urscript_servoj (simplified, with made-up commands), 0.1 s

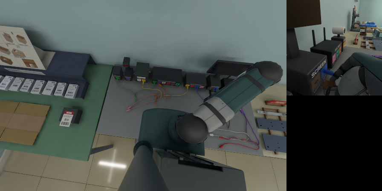R joints 46 70 116 -62 53, 444 -348 45, 66 1 -75, 7 -100 5, 6, tips 16 32 124, 15 61 125, 6 45 62. Torso joints 778. Base. Head 9 69. Camera -5 181 903, 36 5 -93, 15 -99 0
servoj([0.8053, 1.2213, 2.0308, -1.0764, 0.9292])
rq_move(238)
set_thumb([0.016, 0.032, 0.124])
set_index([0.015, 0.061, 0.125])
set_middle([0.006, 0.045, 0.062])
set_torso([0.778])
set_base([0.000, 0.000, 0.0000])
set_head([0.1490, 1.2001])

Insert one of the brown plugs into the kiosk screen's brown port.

servoj([0.8039, 1.2492, 2.0286, -1.1424, 0.9967])
rq_move(255)
set_thumb([0.018, 0.050, 0.118])
set_index([0.018, 0.042, 0.118])
set_base([0.000, 0.000, -0.0001])
